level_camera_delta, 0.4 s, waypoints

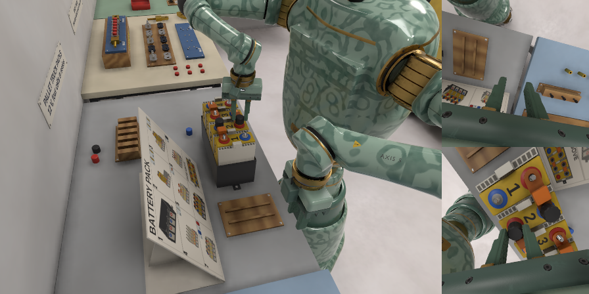R 63 572 761, -1 100 0, -100 -1 6, 26. L 168 557 388, 0 100 0, 24 0 -97, 32. Base. Camera 772, 1 68 74, 100 -1 0

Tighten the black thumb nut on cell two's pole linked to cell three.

R501499499499611500474 L500500500 B500500500
